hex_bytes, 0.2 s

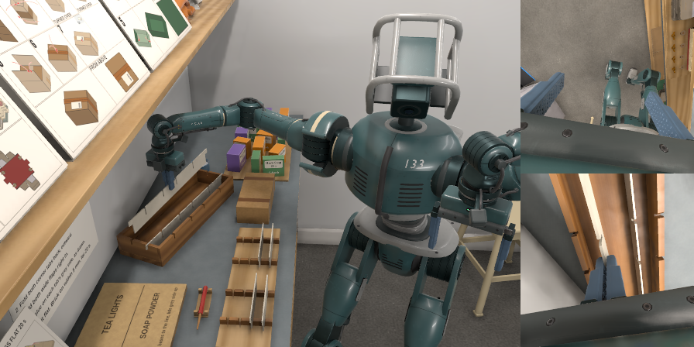R -310 805 1353, 2 100 4, 91 0 -41, 2. L 369 601 739, 0 100 0, -82 0 57, 110. Base. Camera 943, -1 49 87, 100 3 0

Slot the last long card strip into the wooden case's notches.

8017F587A815809811FFF800800800800800800000800800800
